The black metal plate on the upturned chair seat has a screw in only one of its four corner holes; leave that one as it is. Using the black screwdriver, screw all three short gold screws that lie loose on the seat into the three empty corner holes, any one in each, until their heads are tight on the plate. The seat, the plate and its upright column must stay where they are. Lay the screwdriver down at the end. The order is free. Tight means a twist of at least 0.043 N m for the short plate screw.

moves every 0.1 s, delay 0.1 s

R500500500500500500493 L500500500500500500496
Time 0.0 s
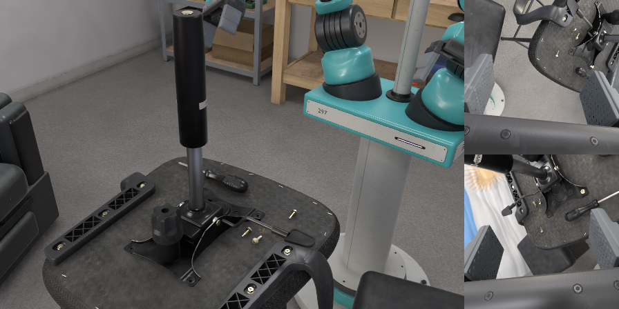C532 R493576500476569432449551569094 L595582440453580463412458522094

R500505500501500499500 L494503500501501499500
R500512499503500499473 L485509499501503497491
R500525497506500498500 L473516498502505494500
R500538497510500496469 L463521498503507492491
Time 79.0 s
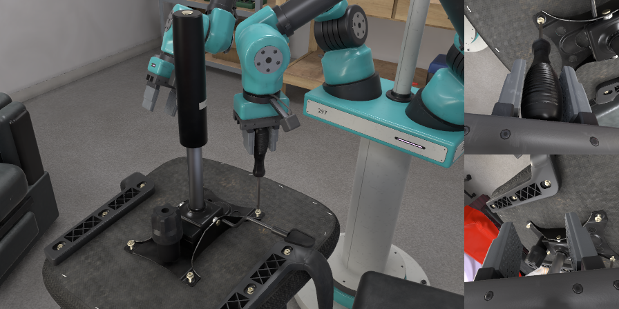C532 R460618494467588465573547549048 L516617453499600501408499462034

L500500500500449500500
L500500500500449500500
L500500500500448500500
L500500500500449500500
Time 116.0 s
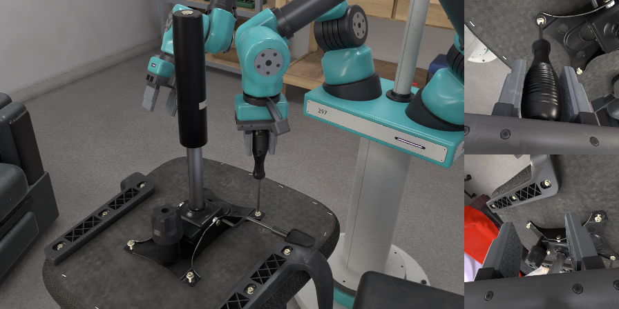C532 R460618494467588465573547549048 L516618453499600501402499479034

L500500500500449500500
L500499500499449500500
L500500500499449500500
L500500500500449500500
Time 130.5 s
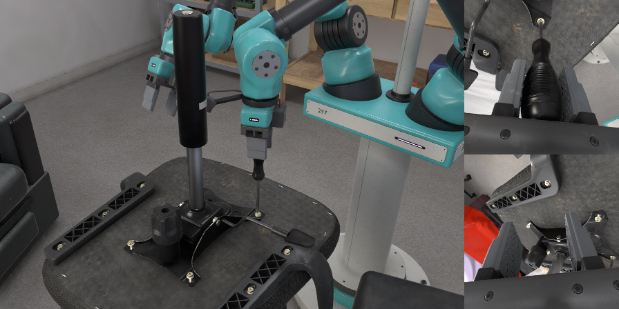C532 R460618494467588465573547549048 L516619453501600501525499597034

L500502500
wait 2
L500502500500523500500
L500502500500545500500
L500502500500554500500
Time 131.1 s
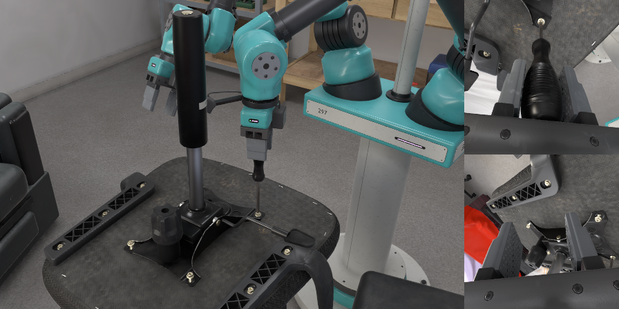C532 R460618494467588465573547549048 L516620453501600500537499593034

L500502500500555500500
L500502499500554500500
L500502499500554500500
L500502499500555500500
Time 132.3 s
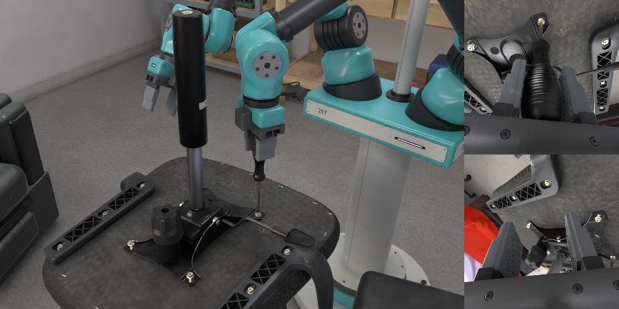C532 R460618494467588465573547549048 L516620453500600499536499407034

L500502500500553500500
L500502500500553500500
L500502500500552500500
L500502499500553500500
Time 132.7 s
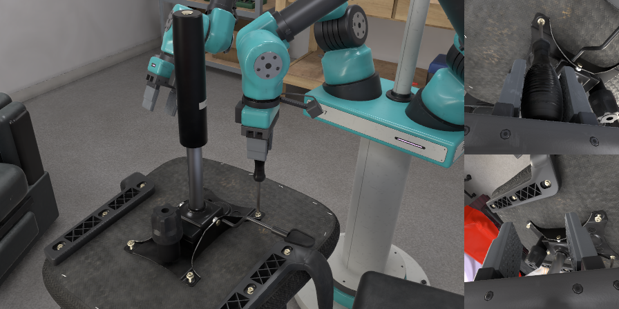C532 R460618494467588465573547549048 L516620453499600499462499408034

L500502500500553500500
L500502500500553500500
L500502500500553500500
L500502500500553500500
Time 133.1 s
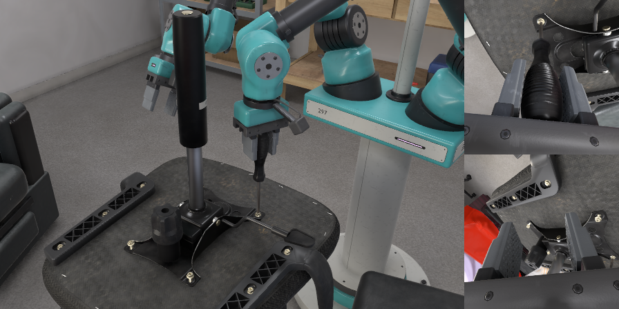C532 R460618494467588465573547549048 L516620453499600500408499461034

L500502500500552500500
L500502500500552500500
L500502500500553500500
L500501500500551500500
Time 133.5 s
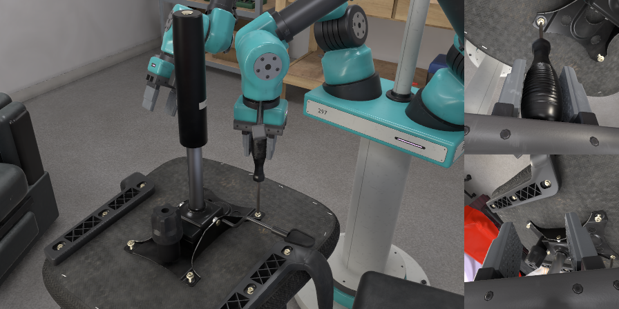C532 R460618494467588465573547549048 L516620453500600501406499535034

L500499500500534500500
L500496500500511500500
L500495500500483500500
L500497500500461500500
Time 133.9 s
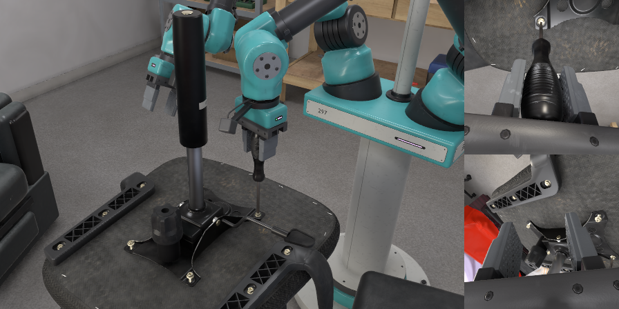C532 R460618494467588465573547549048 L516620453500600501434499575034

L500499500500451500500
L500500499500449500500
L500500499500449500500
L500500500499449500500
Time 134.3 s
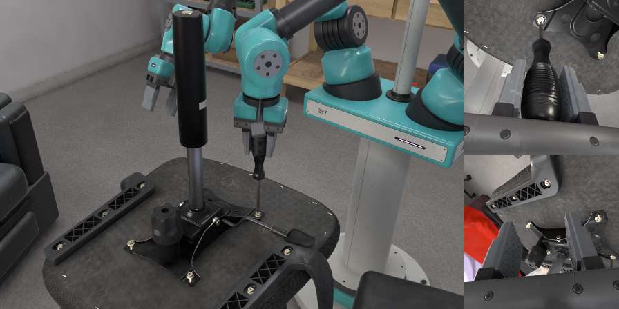C532 R460618494467588465573547549048 L516619453499600501402499518034

L500500500499449500500
L500500500500449500500
L500499500500449500500
L500499500500449500500
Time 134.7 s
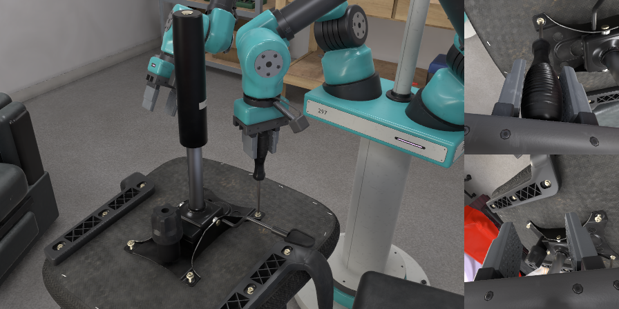C532 R460618494467588465573547549048 L516619453499600500417499444034

L500500500500449500500
L500500500500448500500
L500500500499449500500
L500500500499449500500
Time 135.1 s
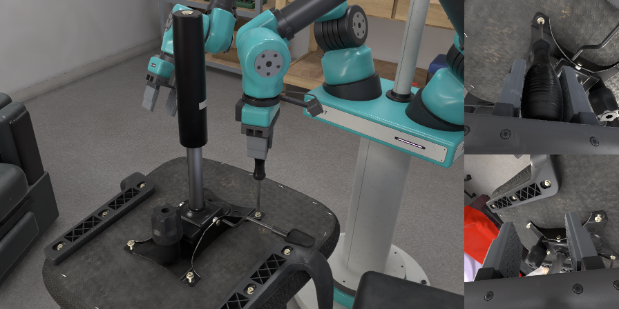C532 R460618494467588465573547549048 L516619453499600500480499402034

L500500500500450500500
L500499500500448500500
L500499500500447500500
L500500500500447500500
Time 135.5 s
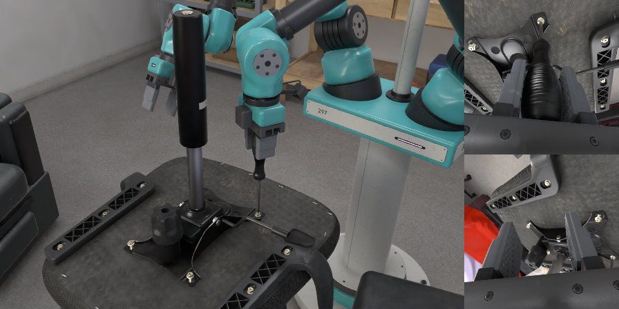C532 R460618494467588465573547549048 L516619453500600499553499415034

L500500500500446500500
L500500500500446500500
L500500500499446500500
L500500500499446500500
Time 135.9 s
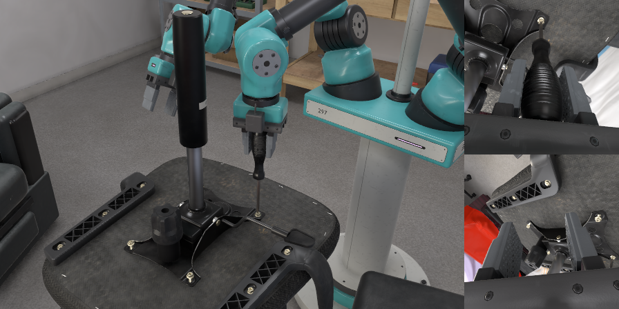C532 R460618494467588465573547549048 L516619453500600499598499479034

L500499500500446500500
L500499500500446500500
L500500500500447500500
L500500501500447500500
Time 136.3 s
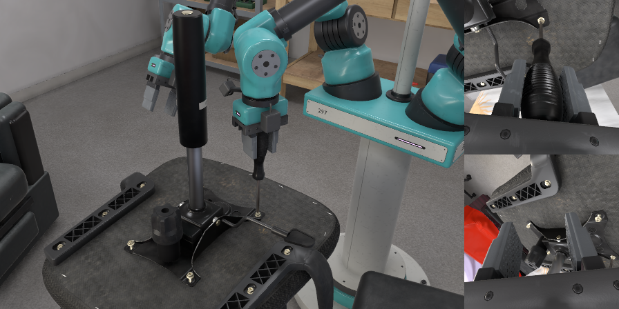C532 R460618494467588465573547549048 L516619453501600500582499557034

L500500500500447500500
L500502500499464500500
L500505500499486500500
L500504500500497500500
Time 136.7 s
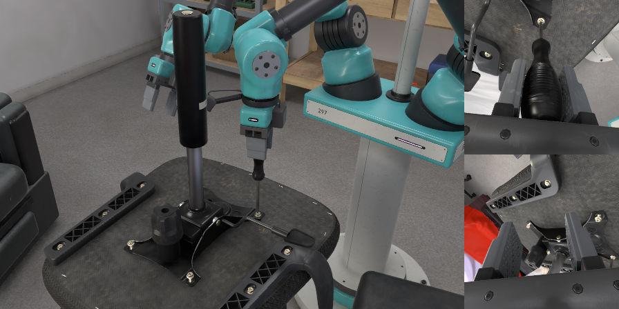C532 R460618494467588465573547549048 L516619453501600501527499596034

hold
hold
L500503500500523500500
L500503500500545500500
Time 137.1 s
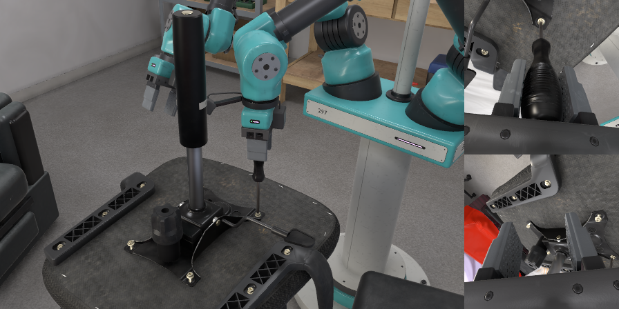C532 R460618494467588465573547549048 L516620453501600501524499597034

L500504500500553500500
L501504500500555500500
L501504500500555500500
L500504500500556500500
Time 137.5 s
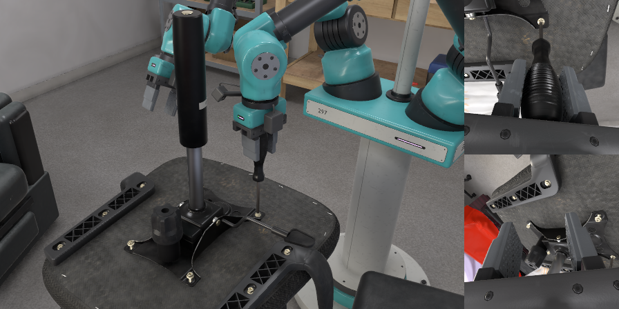C532 R460618494467588465573547549048 L516620453501600500582499557034

L500504500500549500500
L500504500500535500500
L500504500500523500500
L500504500500519500500
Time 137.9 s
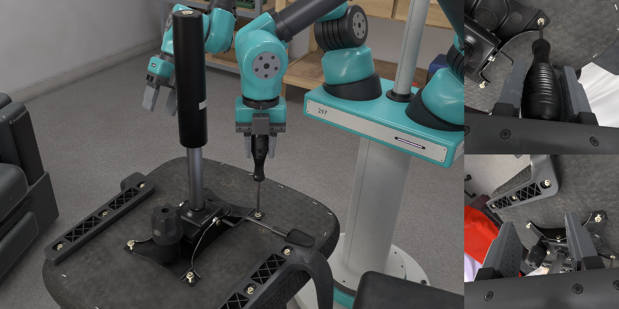C532 R460618494467588465573547549048 L516620453501600499600499494034

L500504500500519500500
L500504500500519500500
L500504500500519500500
L500504500500529500500
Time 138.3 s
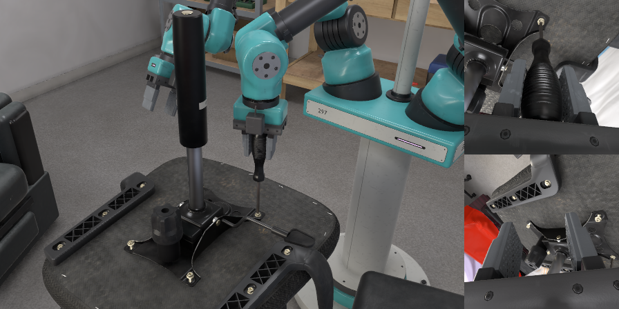C532 R460618494467588465573547549048 L516620453500600499594499467034

L500504500500544500500
L500504500500544500500
L500504499500531500500
L500504499500522500500
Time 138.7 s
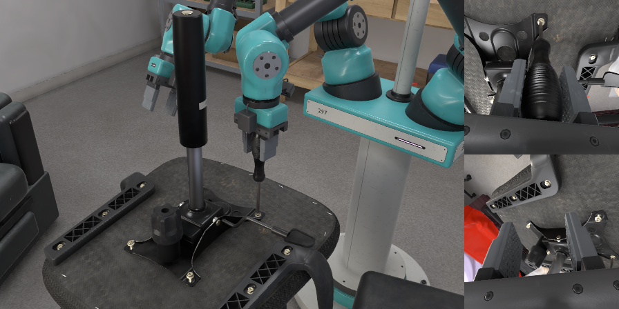C532 R460618494467588465573547549048 L516620453500600499565499424034

L500504500500519500500
L500504500500519500500
L500504500500519500500
L500504500500519500500
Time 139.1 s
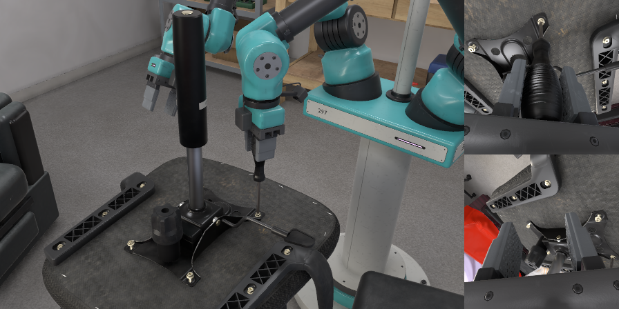C532 R460618494467588465573547549048 L516620453499600499540499409034

L500504500500529500500
L500504500500542500500
L500504500500544500500
L500504500500532500500
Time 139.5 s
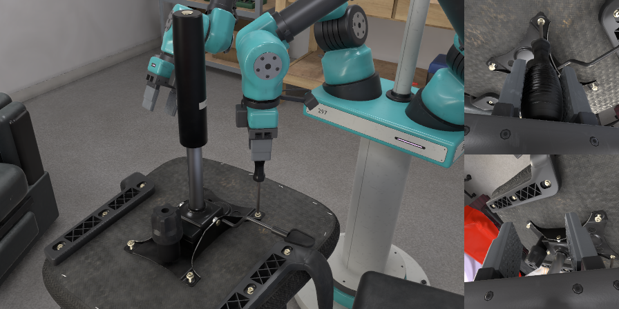C532 R460618494467588465573547549048 L516620453499600499498499400034

L500504500500522500500
L500504500500520500500
L500500500500495500500
hold
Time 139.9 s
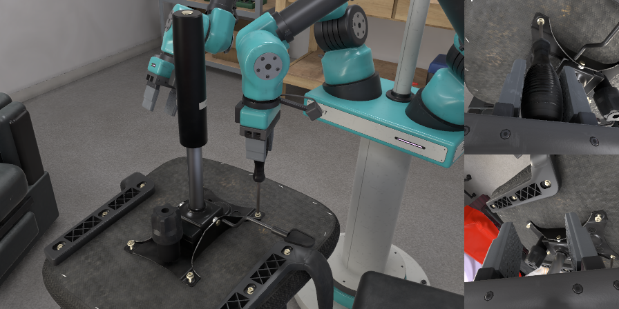C532 R460618494467588465573547549048 L516620453499600500461499408034

hold
hold
hold
L500492499501497501500
L501485498503492504500
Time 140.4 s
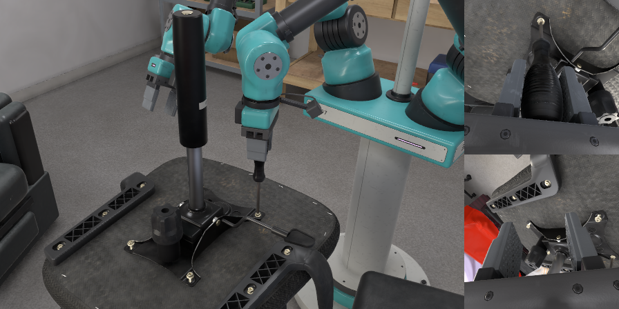C532 R460618494467588465573547549048 L516620453499600500472499404034

L502485497508481509500
L502491495512471512500
L504493492515465513500
L504496491516464513500
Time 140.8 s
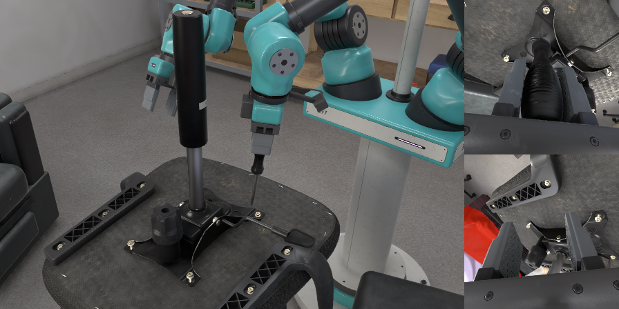C532 R460618494467588465573547549048 L516615451486599508499508400034

L505498490517464512500
L505499490518464510500
L506499489519463509500
L505500488520463508500
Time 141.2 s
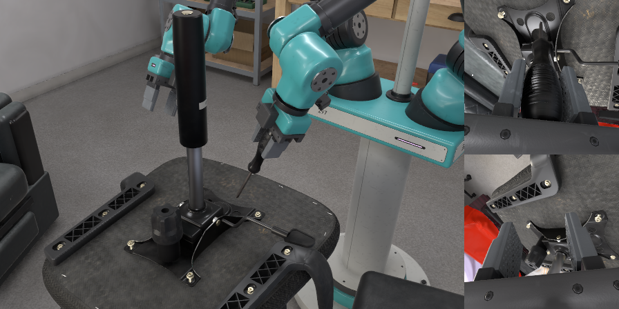C532 R460618494467588465573547549048 L518614447461590518546536419034

L505499488520464508500
L505500487521463508500
L505499486522463507500
L504498485522463507500
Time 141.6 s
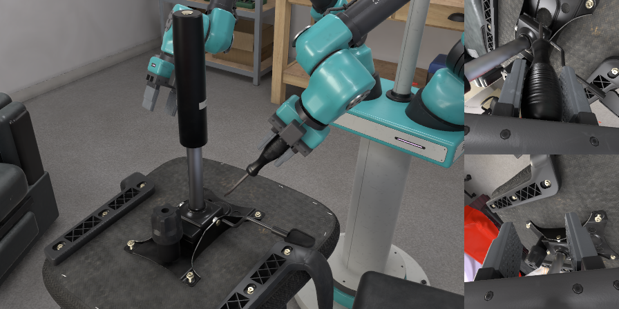C532 R460618494467588465573547549048 L520614442440579516572561468034

L503498485522464507500
L502497484523464508500
L501496484523464508500
L501495484523464508500
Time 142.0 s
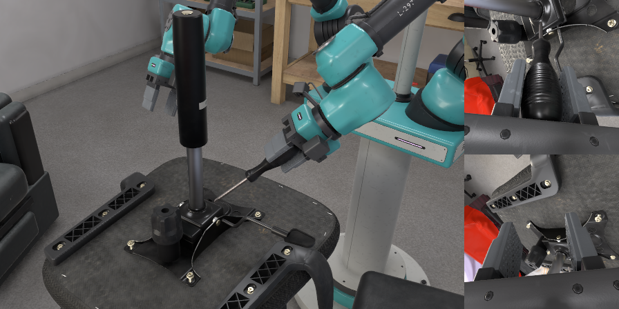C532 R460618494467588465573547549048 L522613435426567504565569531034

L501495483526462509500
L500493480526461510500
L497490473509466508500
L496487467493472504500
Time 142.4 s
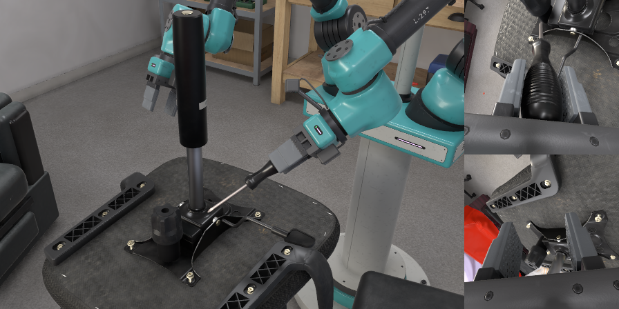C532 R460618494467588465573547549048 L522611427421559484522553582034

L495487471499471506500
L494490479513467513500
L492493484520465517500
L491494487521466518500
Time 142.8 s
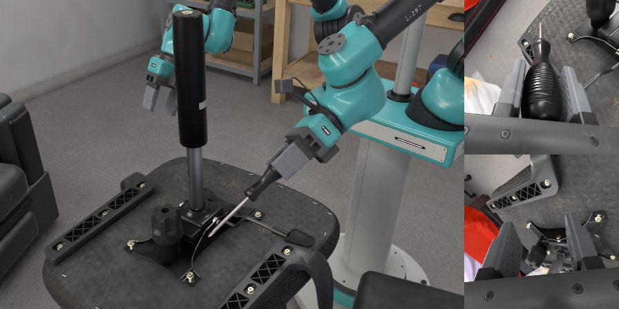C532 R460618494467588465573547549048 L520606416430552452477548585034

L490496489521467518500
L489497491521467519500
L488498493521468520500
L487499495521467520500
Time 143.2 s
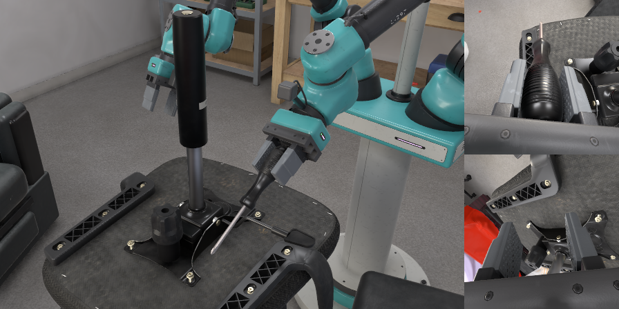C532 R460618494467588465573547549048 L516604411444553436428508569034

L487500496521467520500
L487501499521468520500
L486502501520468520500
L486503501520467520500
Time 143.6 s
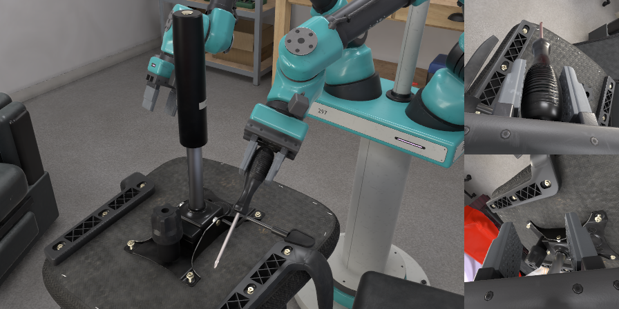C532 R460618494467588465573547549048 L511605409460560431409466522034

L487504502521466519500
L487504503521467519500
L486504504521467519500
L486505504521467518500
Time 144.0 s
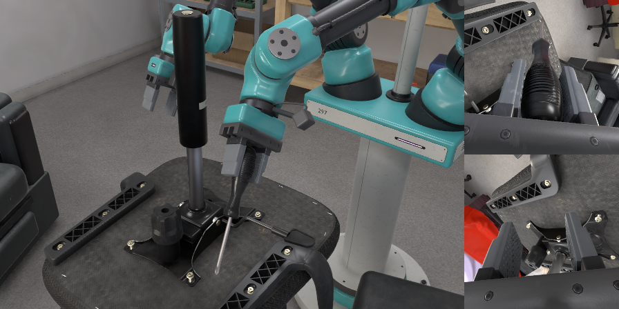C532 R460618494467588465573547549048 L505606410475572435426443464034

L486505504521467517500
L486506504522467517500
L486507504522467516500
L486508503523468515500
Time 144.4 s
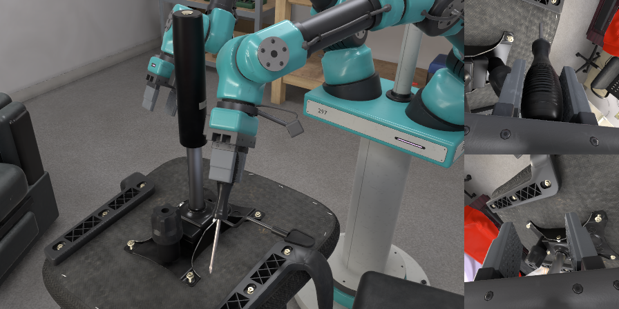C532 R460618494467588465573547549048 L499608412483586451472448419034

L486509504524468514500
L487510503522471512500
L489514501516479509500
L493516499508489505500
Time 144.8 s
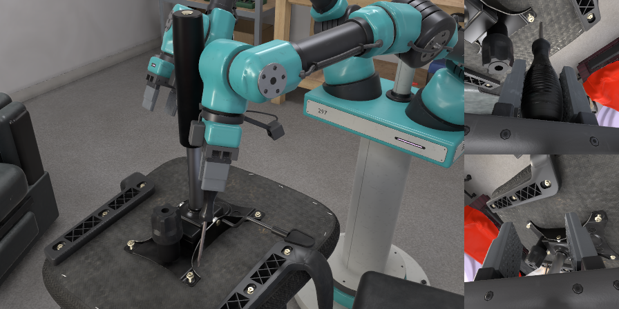C532 R460618494467588465573547549048 L493612414482595475523479405034

L497510499503496502500
L499503499501499500500
hold
hold
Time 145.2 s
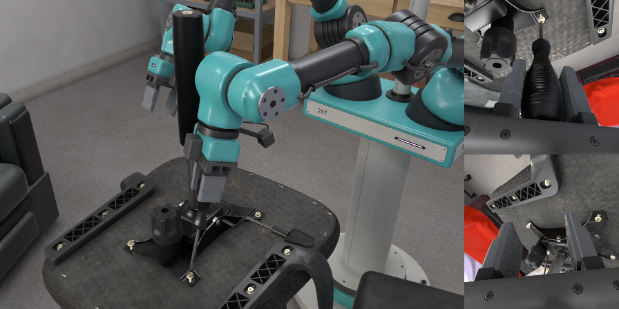C532 R460618494467588465573547549048 L491616413480596480534488407034

hold
L500502499
L500504499
L500505499
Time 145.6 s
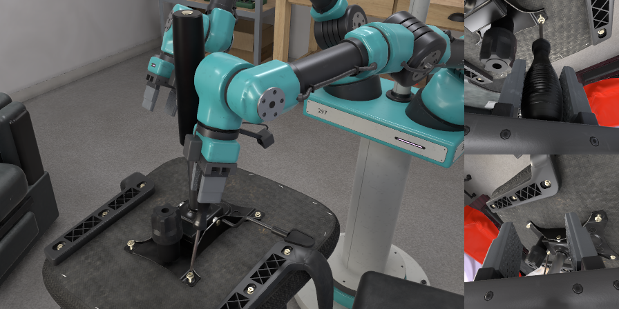C532 R460618494467588465573547549048 L491617413480596480534488407034

L499503499
L499504499
hold
L500503500
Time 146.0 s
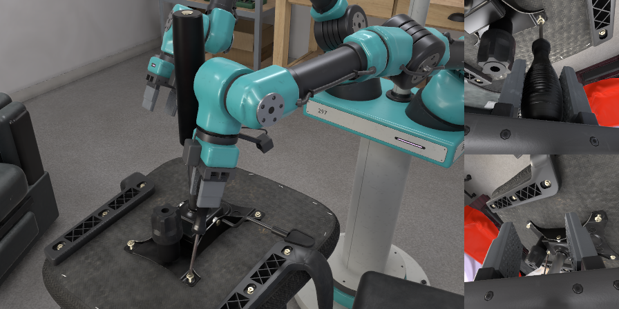C532 R460618494467588465573547549048 L490619413480596480534488407034

hold
L500500500
hold
hold
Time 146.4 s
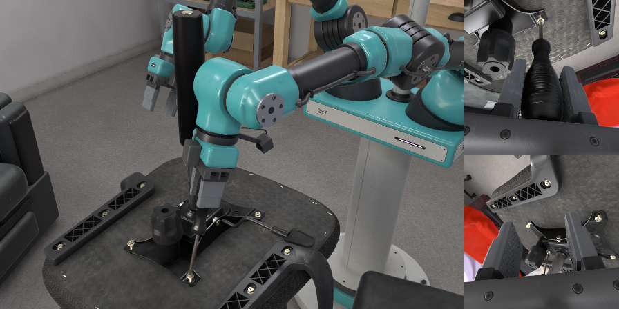C532 R460618494467588465573547549048 L490619413480596480534488407034

hold
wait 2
L501501501496521496500
L501502501492542492500
L500502500491551490500
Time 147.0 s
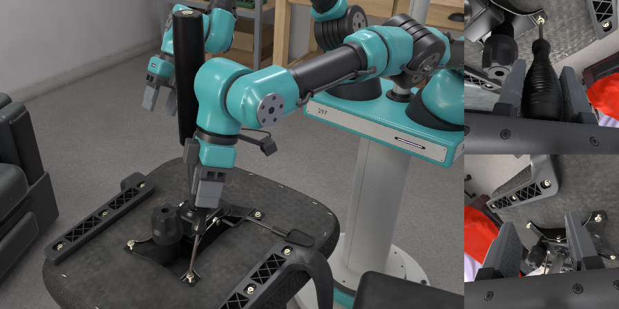C532 R460618494467588465573547549048 L491619413479596480513482402034

L500502500490552489500
L500503501490552489500
L500503501490552489500
L500503501490551489500
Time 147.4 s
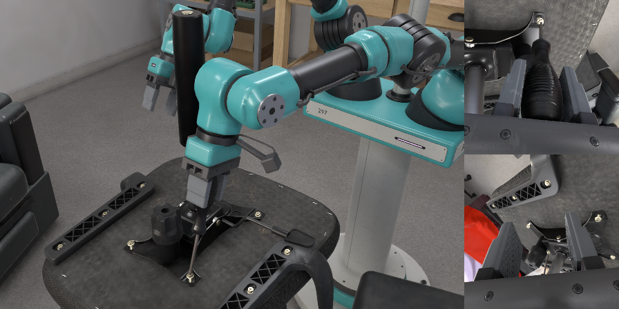C532 R460618494467588465573547549048 L490619413479596481438472426034

L501503501490551490500
L501503500490551490500
L500502500490551489500
L500503500490551489500
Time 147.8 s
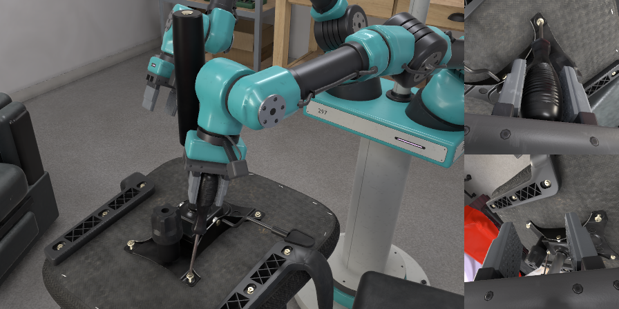C532 R460618494467588465573547549048 L491619413479596481403478495034

L500503500490552490500
L501503500490551490500
L500503500489552490500
L500503500490552490500
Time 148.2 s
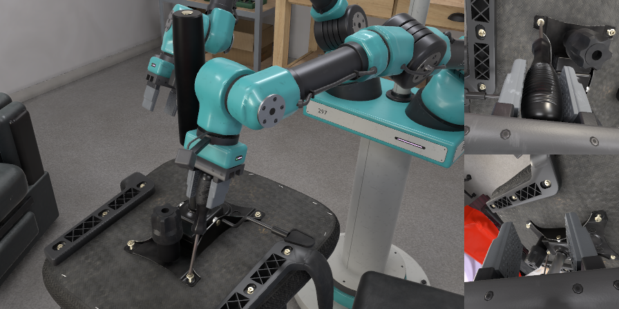C532 R460618494467588465573547549048 L491619413480596481426497567034

L500503500490552490500
L500503500490551490500
L500503500490552490500
L500503500490552490500
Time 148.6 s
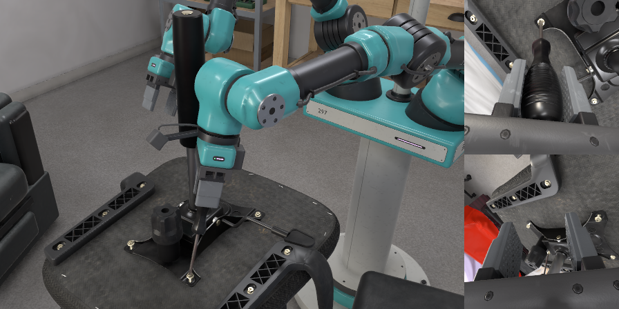C532 R460618494467588465573547549048 L491619413480596481495518598034

L500503499491546491500
L500503500495526495500
hold
hold
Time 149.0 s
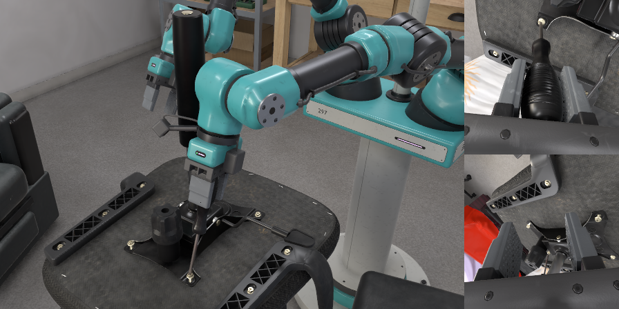C532 R460618494467588465573547549048 L491619413480596481546527585034

L500499500
L501497501
L501497501500500500500
L500498501
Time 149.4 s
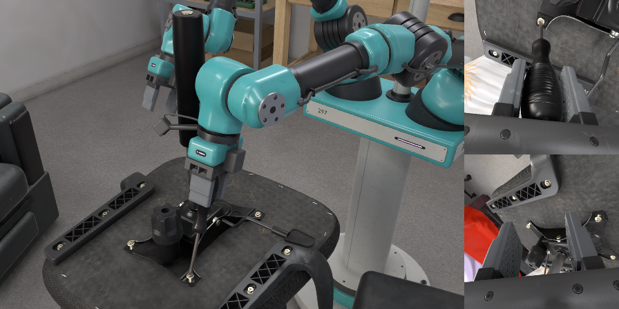C532 R460618494467588465573547549048 L491618413480596481546526585034

hold
hold
L500499499505479504500
L500499500509457508500
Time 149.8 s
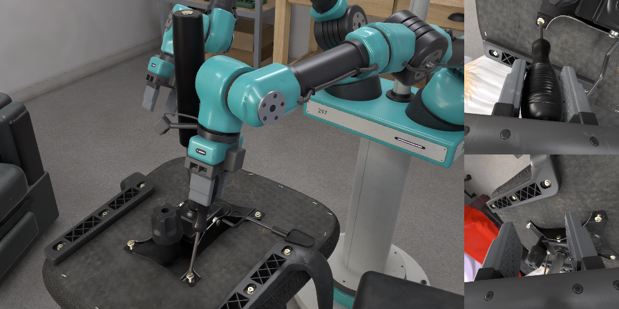C532 R460618494467588465573547549048 L491618413480596481543526587034

L500500500510449510500
L499500500510449510500
L500500500510449510500
L500500501511448510500
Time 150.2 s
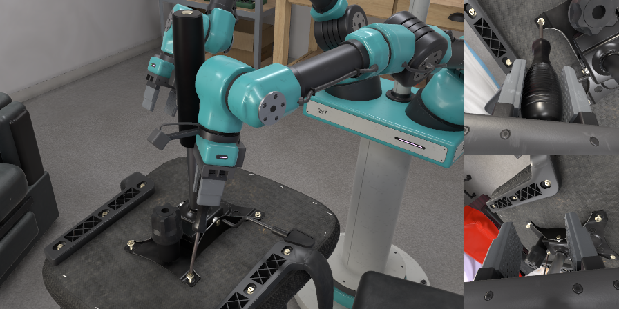C532 R460618494467588465573547549048 L491618413480596481468512594034

L500499500511449510500
L499500500510448510500
L499499500510448510500
L499499500510449510500
